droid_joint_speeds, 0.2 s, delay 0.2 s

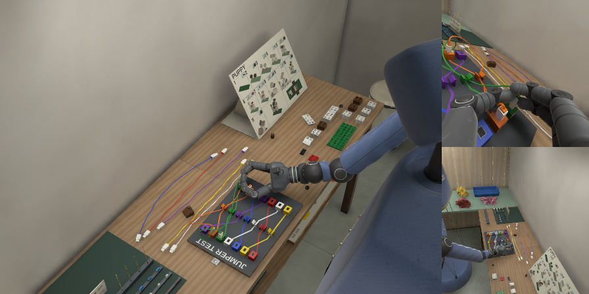R joints 45 63 -103 98 35 7 130, 727 -310 62, 75 61 -23, 65 -66 37, 0, tips 0 -11 160, 15 0 156, -15 14 162. Torso joints 845. Base. Camera -81 654 1445, 49 -52 -69, -73 -68 -1

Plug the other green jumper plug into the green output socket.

[-0.01, -0.01, 0.00, -0.01, 0.00, 0.01, 0.00, 1.00, 0.000, 0.000, 0.000, 0.000, 0.000, 0.000, 0.000, 0.000, 0.000, 0.000, 0.000, 0.000, 0.00]
